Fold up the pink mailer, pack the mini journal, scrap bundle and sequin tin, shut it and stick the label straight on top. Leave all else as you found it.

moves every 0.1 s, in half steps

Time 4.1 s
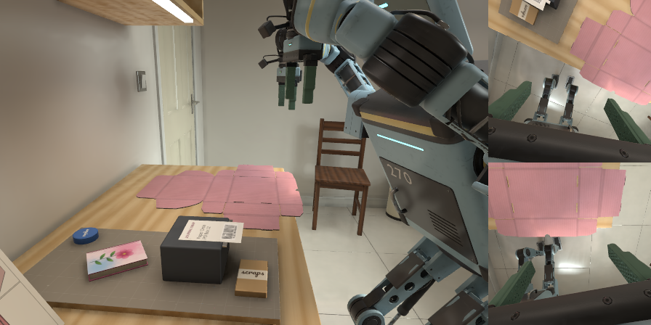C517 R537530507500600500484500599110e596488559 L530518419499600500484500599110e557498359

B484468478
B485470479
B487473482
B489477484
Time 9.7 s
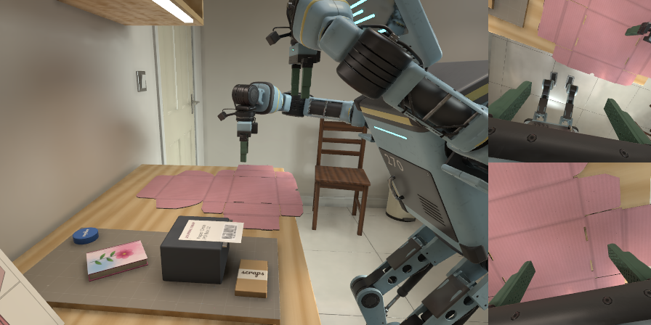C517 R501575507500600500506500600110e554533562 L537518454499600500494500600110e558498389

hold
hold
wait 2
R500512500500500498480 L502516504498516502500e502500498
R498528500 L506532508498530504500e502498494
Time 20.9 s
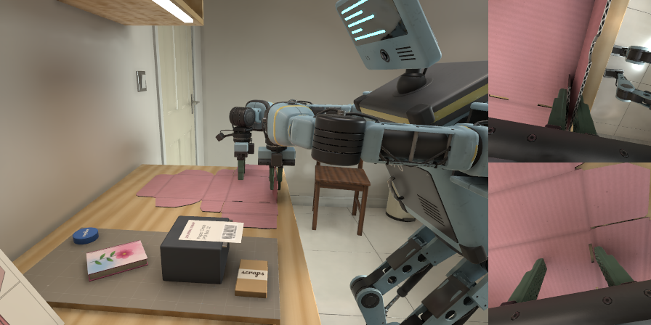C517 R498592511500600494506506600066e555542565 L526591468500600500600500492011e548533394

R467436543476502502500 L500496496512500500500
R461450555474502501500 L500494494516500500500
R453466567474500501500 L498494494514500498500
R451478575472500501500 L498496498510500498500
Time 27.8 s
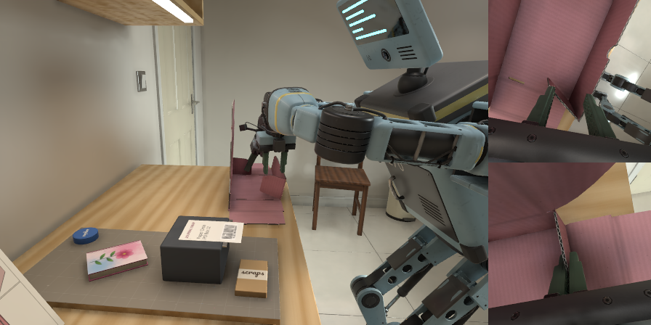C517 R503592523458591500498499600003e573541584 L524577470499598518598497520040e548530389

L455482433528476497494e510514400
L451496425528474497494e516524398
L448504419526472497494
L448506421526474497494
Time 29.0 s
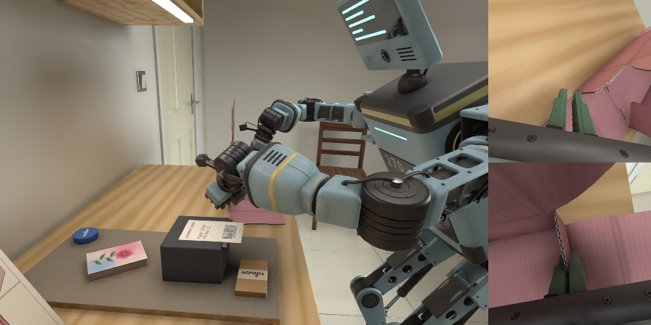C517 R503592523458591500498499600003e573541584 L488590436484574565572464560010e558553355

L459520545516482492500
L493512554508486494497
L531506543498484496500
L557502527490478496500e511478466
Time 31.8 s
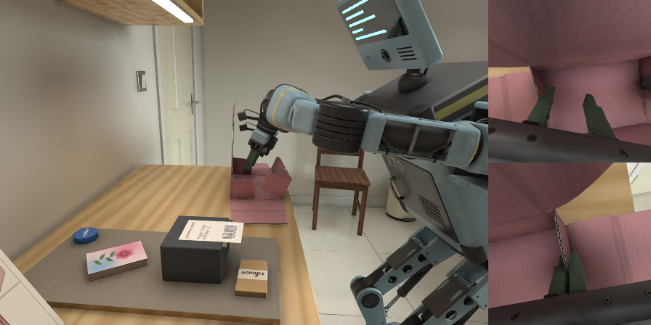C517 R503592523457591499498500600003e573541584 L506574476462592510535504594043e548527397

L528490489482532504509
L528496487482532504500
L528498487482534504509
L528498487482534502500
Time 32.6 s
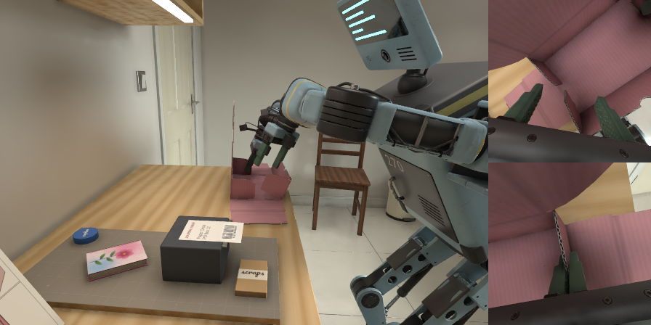C517 R503592523457591499498500600003e573541584 L518572470460591504571529564078e549521392

L528498487482534504509e504482490
L528498487482534504500e504484488
L528498489482532502508e504484492
L528496489482532502500
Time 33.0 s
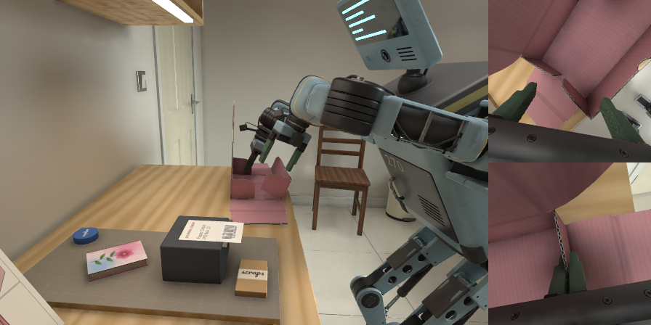C517 R503592523458591499498500600003e573541584 L526571467458591502585539537095e550517390

L528498487482532504509
L528498487482532504500
L526500487482532504506
L520520488484528504500
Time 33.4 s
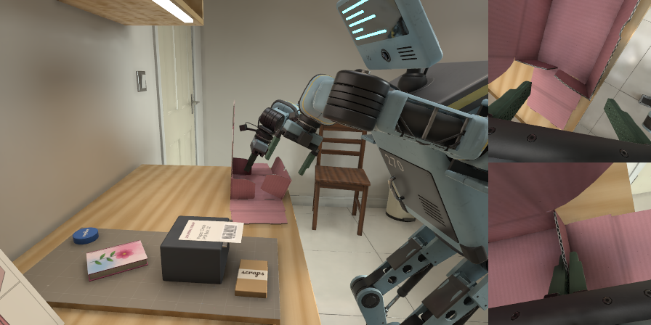C517 R503592523458591499498500600003e573541584 L532571464455589500589545510110e551514388

L506540488488522504500
L482550492492512504500
L460546493
L448530497500500492500e496518494
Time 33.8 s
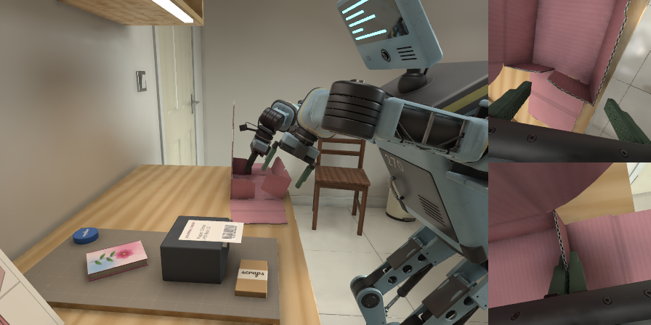C517 R503592523458591499498500600003e573541584 L528581462454589499589546501110e550519387

L442512499500500482500
L444504501501500474500
L454506501503500470500
L470506501502500480500
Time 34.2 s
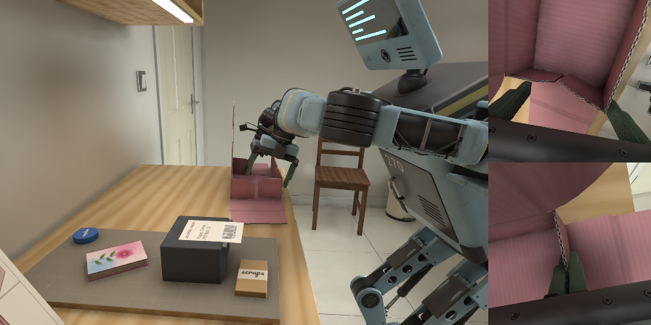C517 R503592523458591499498500600003e573541584 L517582462471596500596529501110e549523387

L486504502500500492500
L496502502500500500500
hold
hold
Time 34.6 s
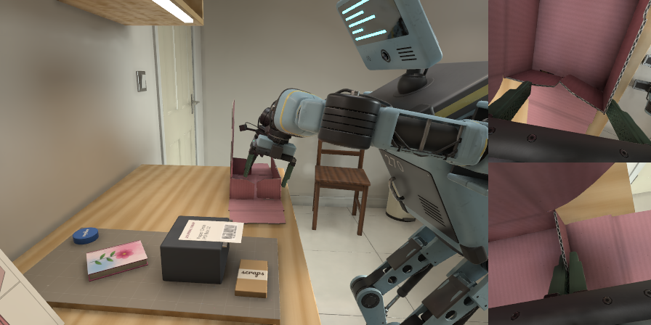C517 R503592523458591499498500600003e573541584 L517582462472596500596528501110e549524387

L496504500500498490500
L494508500500498480500
L494510500500500476500
L494510500502500478500
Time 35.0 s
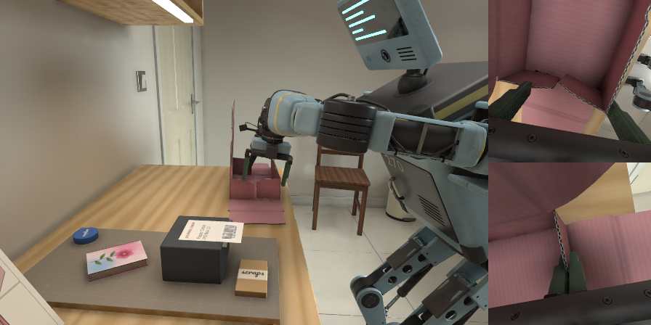C517 R503592523458591500498499600003e573541584 L516583462486599500599514502110e549526389

hold
L496510502500500494500
hold
hold
R502516500500496496490 L496514500
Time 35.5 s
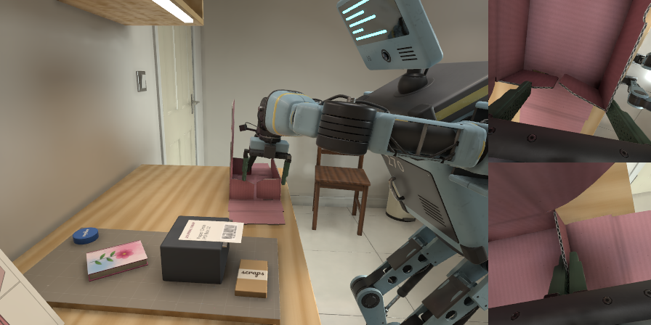C517 R503592523458591500498499600003e573541584 L516583462488599500599512502110e548527390

R502510500500496496510 L496518500
hold
hold
R496502500
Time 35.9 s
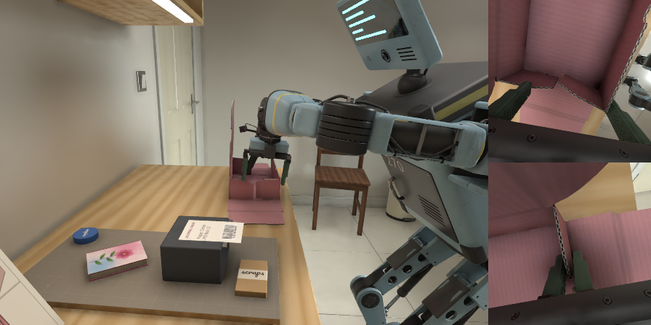C517 R504593522459591499496499600013e573542584 L516583462487599500599513502110e548527389

R496500498498500498518
R498496486496502498500
R499492472492504498514
R495490456486504498500
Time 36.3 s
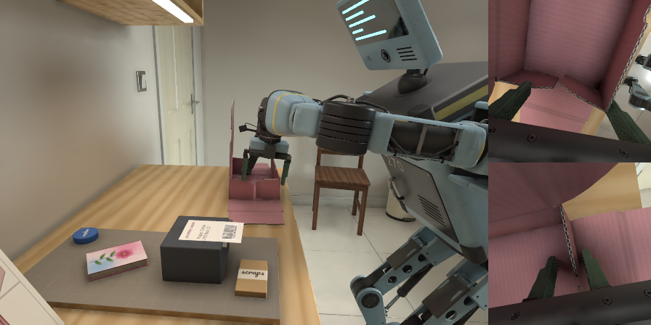C517 R504592519460592497498503600041e572542583 L516583462487599500599513502110e548527389

R489492448482504500500e480496484
R481494448484502502500
R477496454490500504500
R473500461494500504500
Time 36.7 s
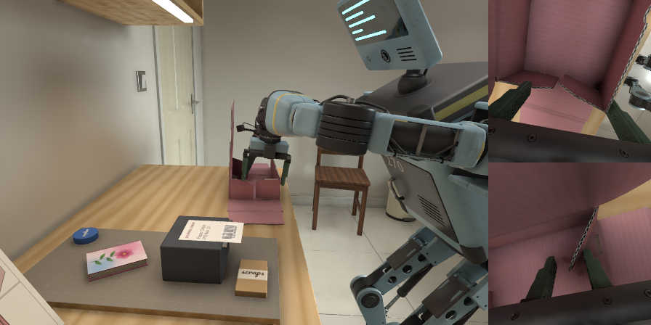C517 R501591509459590488500513599041e567541579 L516583462487599501599513502110e548527389

R475496470498500504482
R490460490502500498500
R512424508506498490480
R537424531506498484500
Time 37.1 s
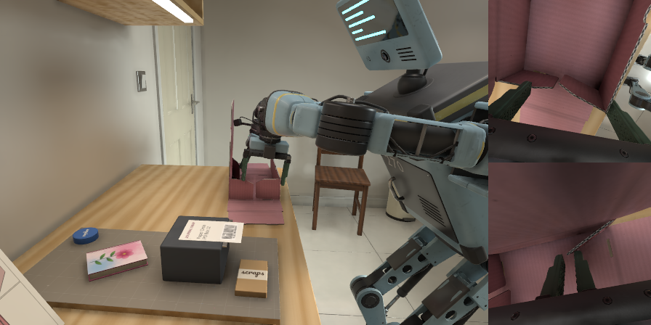C517 R499585506459591488500513599016e564538576 L516583462487599501599513502110e548527389

R555444547504498482488
R569470559502498482500e547478541
R577490563502498482508
R581500568502498482500
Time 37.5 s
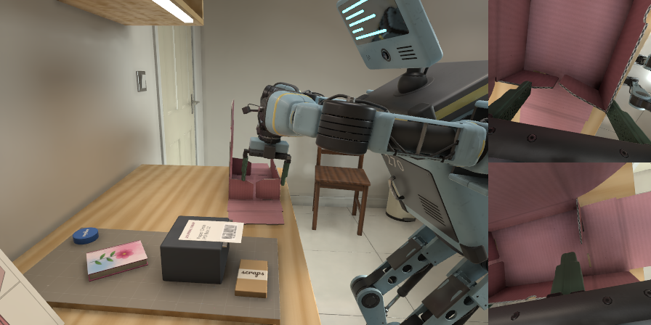C517 R514574517472596490499510600000e573534584 L516583462487599501599513502110e548526389

R581502568502498482500
R581500568502498484494
R579504566502498484500
R563530555500500486500
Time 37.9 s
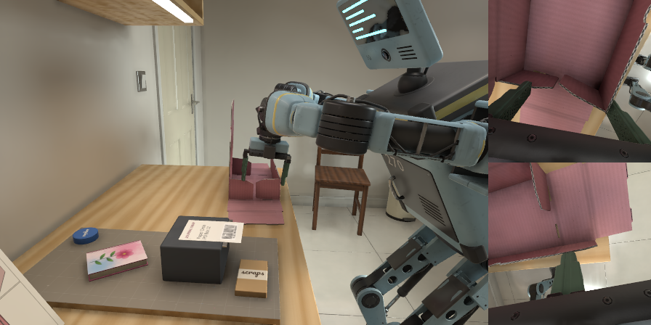C517 R529573530482598491499509600000e589535594 L516583462487599501599513502110e548526389

R541558541500500490500
R512578524500500494500
R484580510
R456558501496500496500
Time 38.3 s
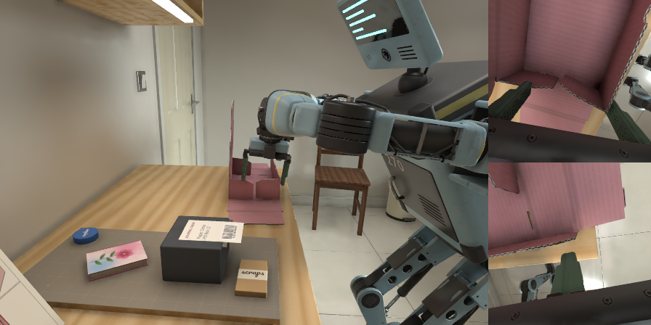C517 R535588537488599491500509600000e596538597 L516583462487599501599513502110e548527389

R436528495494498494500e452504481
R428510485492498488500e435500471
R433502473492498486500e427500463
R443500457494498484500
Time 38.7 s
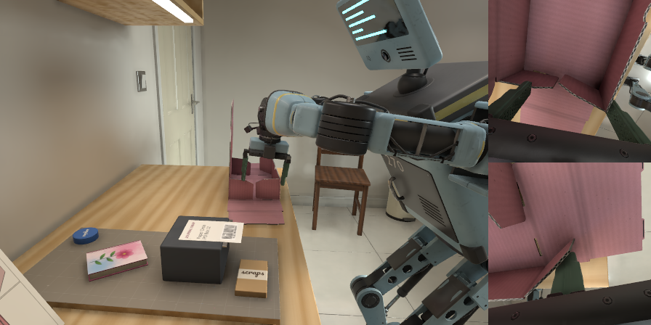C517 R524592535495599486499514599000e583539591 L515583462487599501599513502110e548527389

R455500443494498486500
R473500433496498486500
R493502432498498486500
R509502438500498488500 L502516498498500494500
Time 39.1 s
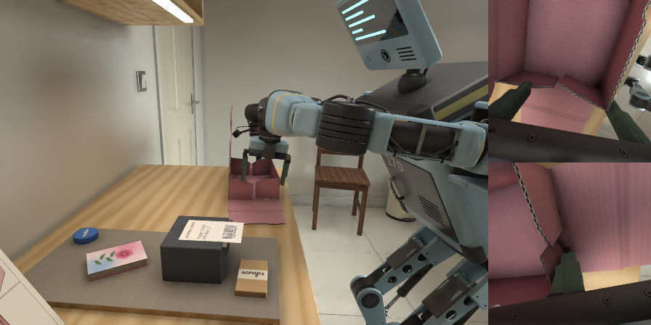C517 R516592521508598483499517599000e570540581 L515583462487599501599513502110e548527389

R519500448500498490500
R525500458500498492500
R525494466500500494521e490492492
R511462470502500500500e490476490 Le498504500
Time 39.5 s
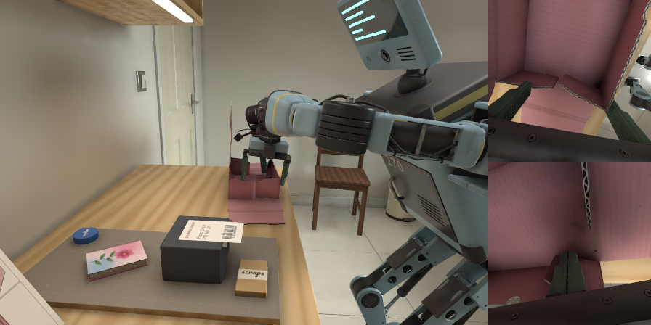C517 R520591513513598484499517599000e565540578 L515583462487599500599513502110e548527389

R494426476504502508533
R482420490506502516500
R478440508510502522519
R471466529511502528500
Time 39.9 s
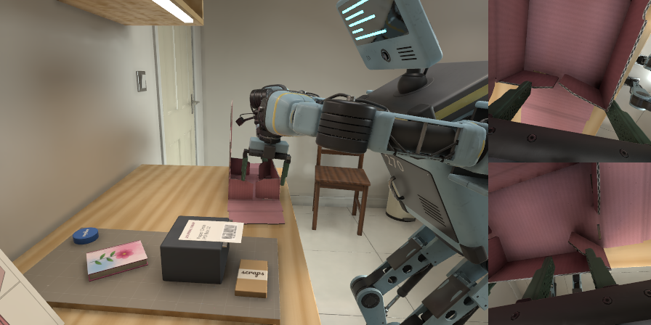C517 R519576509502599488499512599054e564533576 L515583462487599500599513502110e549526390

R471490547513502530512
R471502557515502532500
R471504553513502532500
R481504532508502520500
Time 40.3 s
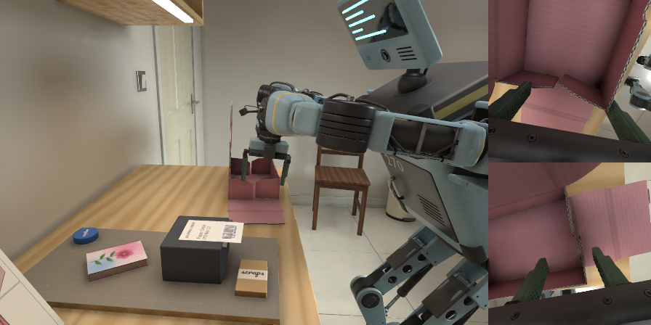C517 R513575520479598499499501600066e570533582 L515583462487599500599513502110e549526389

R492504512
hold
hold
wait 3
R498502498
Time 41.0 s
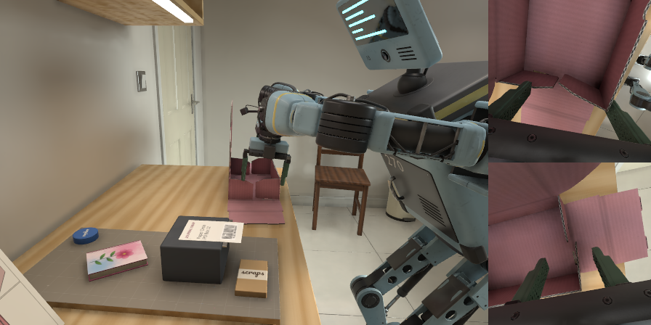C517 R512575522476597500499500600066e571533583 L515583462487599500599513502110e549526390

hold
hold
hold
R486532506500498500486e498504498
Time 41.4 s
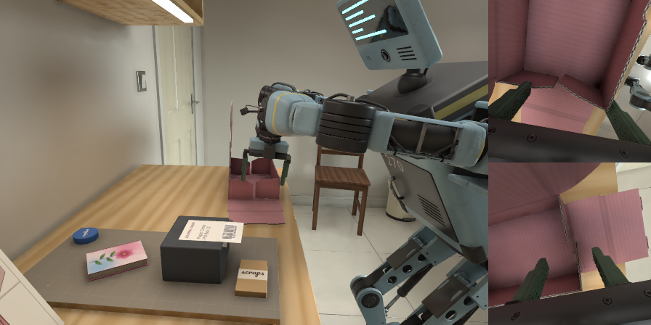C517 R512576521476597500499500600066e571533582 L515583462487599500599513502110e549526390

R474562509500496500468
R474568507
R480556502500498500468
R488538500
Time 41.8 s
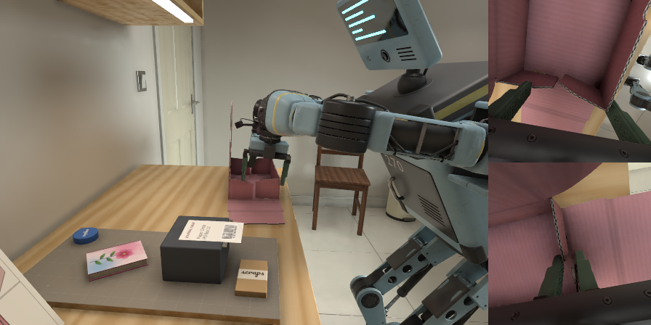C517 R507589523477597500497500600014e570537582 L515583462487599500599513502110e548526389

R494524500
R496510500
hold
hold
R498502500500500500486
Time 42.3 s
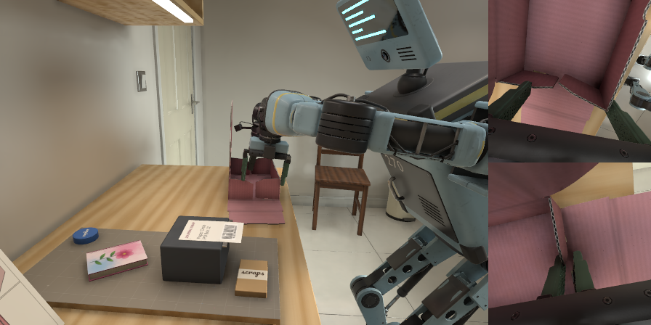C517 R507591523476597499497500600014e570538582 L515583462487599500599513502110e548526389

hold
R498502500
hold
R498506502
R498514502
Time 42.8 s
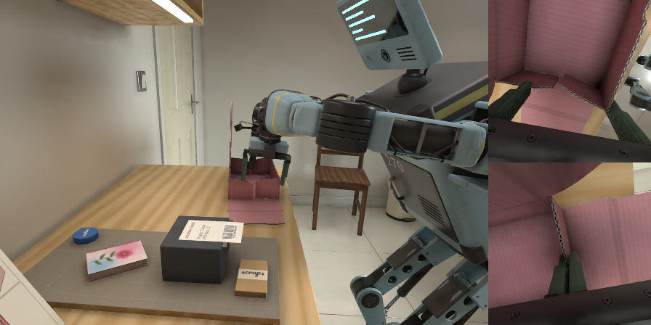C517 R507591522476597500497499600003e570538581 L515583462487599500599513502110e548526389

R498520502
hold
hold
L504498502500498504500
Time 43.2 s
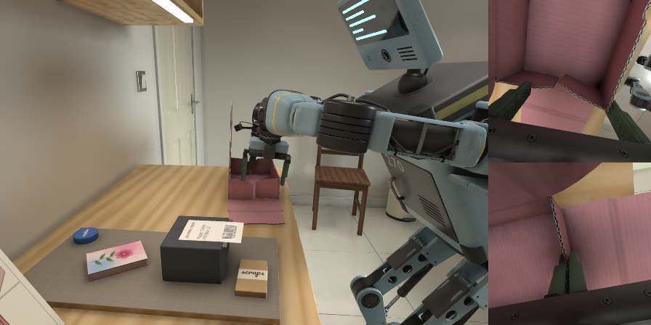C517 R507591522476597500497499600003e569538581 L515583462487599501599513502110e548526390

L508480502500492512491
L504460498504482508500
L500454492508472496488
L498458488510466488500
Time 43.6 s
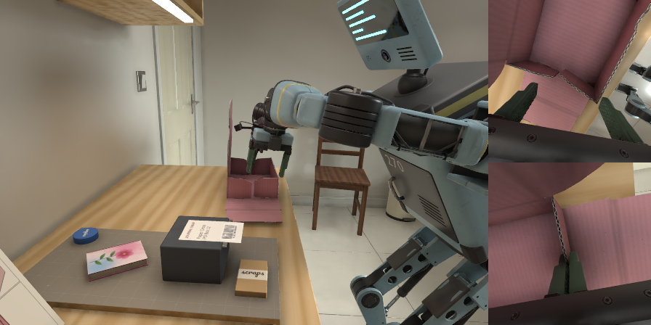C517 R506591522476597499498500600003e570539582 L517575461483598502597517518093e549522387

R500520502 L496464484512464488490e504486480
L496478478512464488500e505488474
L495488474510466490491
L493500466510466490500
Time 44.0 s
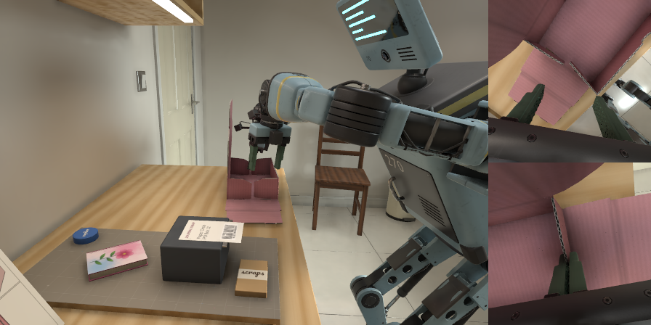C517 R506591522476597500498500600003e570539581 L516570456489599507590507543074e550520382

L493508462510464488490
L491512460510464488500
L493512460510466490490
L493512460510466490500
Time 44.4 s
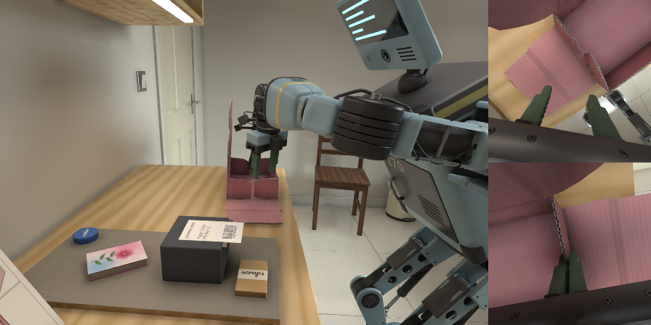C517 R506591522476597500498500600003e570539581 L515572448494599512577497563054e551524372

L491512460510466488490
L491512460510466488500
L491514458510464488491e515508454
L491512460510464490500e515506458
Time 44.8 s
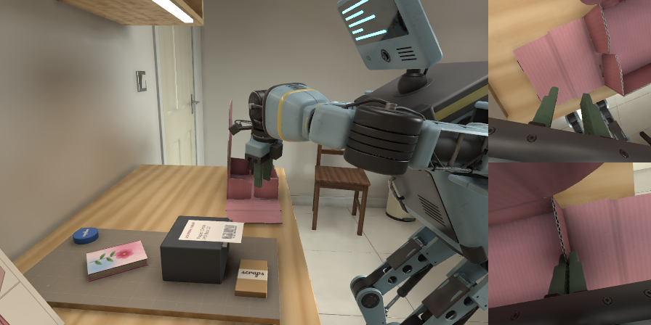C517 R506591522476597500498500600003e570539581 L513575438498598520554484582035e554527363

L491512460508466490490
L493512460510466488500
L491512460510466488490
L491512460510466490500
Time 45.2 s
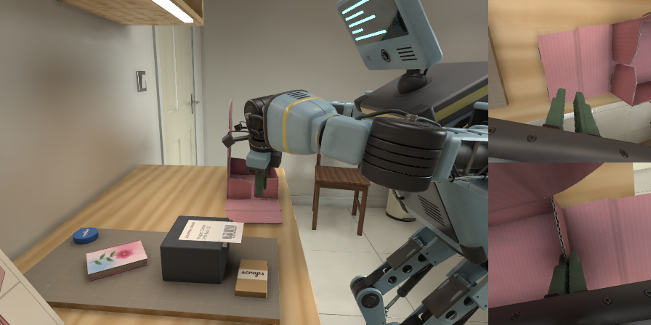C517 R506591522476597500498500600003e570539581 L512577429500596527530474592015e557530354

L489512460510464490486
R500520502494500498500 L489518460510464488500
R500518504490500498500 L491528462510466488500
R500518504488500498500 L493544468508474492500
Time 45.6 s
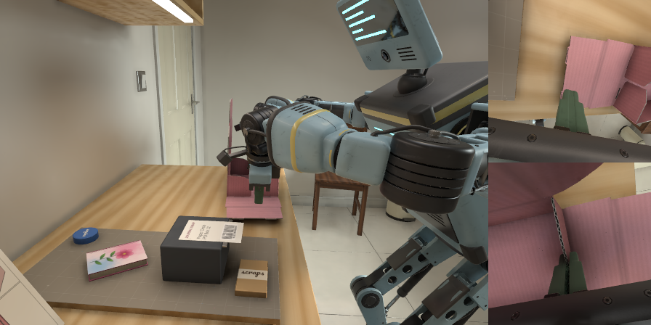C517 R506591523476597495498504600003e571539582 L511582420499594535504465594000e562534346

R500518504488500498500 L494560476506482494500e514526478
R500518502492500498500 L494570486504490496500e508526488
L496568496502496500500
L498544498
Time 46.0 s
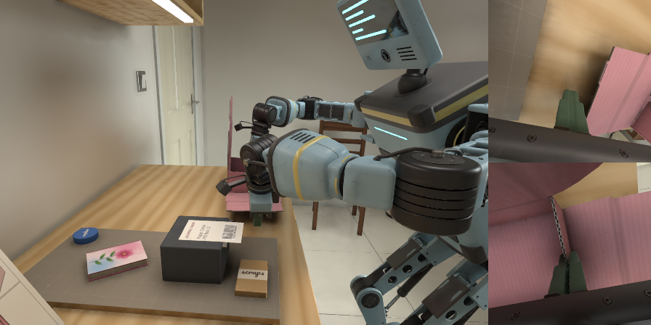C517 R506591523476597491498508600003e573539584 L510596418499593537498463593000e564540343

L498514500
hold
hold
L497498526504500500500
L497492550506500500500
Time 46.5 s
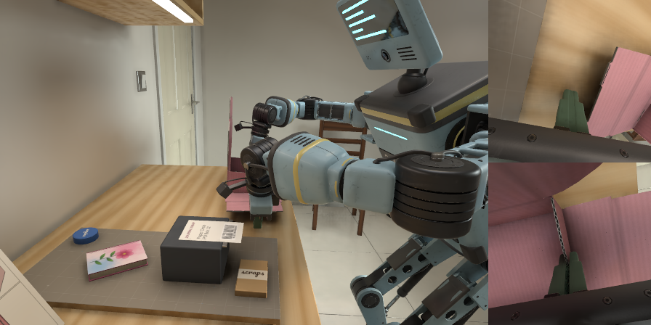C517 R506591523476597492498508600003e573539584 L510596419498592538498462592000e564541343

L497474552506500500500
L497456544506500500500
L499444550
L499444560500502498513e477466538
